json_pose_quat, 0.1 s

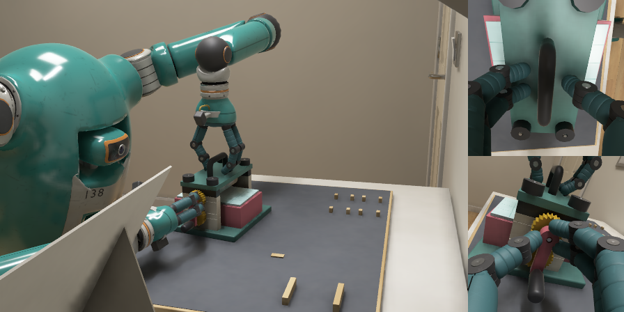R 356 -19 892, 8 100 1, 93 -7 37, 6, tips 0 -12 145, 12 11 146, -12 13 146. L 362 101 939, 1 0 -100, -100 3 -1, 30, tips 0 24 145, 12 -23 147, -12 -23 146. Base. Camera 898 -932 1285, -42 87 -27, 90 43 -2
{"right": {"position": [0.356, -0.019, 0.892], "rotation": [0.375, -0.417, -0.567, -0.603], "gripper": 0.006, "thumb": [0.000, -0.012, 0.145], "index": [0.012, 0.011, 0.146], "middle": [-0.012, 0.013, 0.146]}, "left": {"position": [0.362, 0.101, 0.939], "rotation": [0.003, -0.698, 0.716, -0.002], "gripper": 0.030, "thumb": [0.000, 0.024, 0.145], "index": [0.012, -0.023, 0.147], "middle": [-0.012, -0.023, 0.146]}, "base": [0.000, 0.000, 0.000]}

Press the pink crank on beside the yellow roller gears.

{"right": {"position": [0.357, -0.010, 0.892], "rotation": [0.376, -0.417, -0.567, -0.603], "gripper": 0.000, "thumb": [0.000, 0.027, 0.116], "index": [0.012, -0.023, 0.125], "middle": [-0.012, -0.021, 0.126]}, "left": {"position": [0.361, 0.101, 0.931], "rotation": [0.004, -0.698, 0.716, 0.000], "gripper": 0.033, "thumb": [0.000, 0.027, 0.146], "index": [0.012, -0.025, 0.148], "middle": [-0.012, -0.022, 0.147]}}
